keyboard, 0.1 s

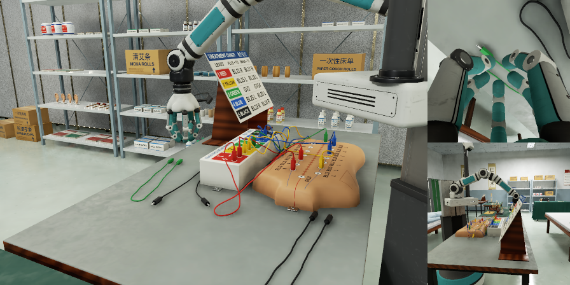R -102 296 1125, 1 100 -1, -43 0 -90, 26, tips 0 -21 146, 20 -7 147, 12 17 147, -13 17 147, -20 -7 146. Base. Camera 395, 0 27 96, 100 1 0

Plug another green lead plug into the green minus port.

> a6 f13 w1 q2
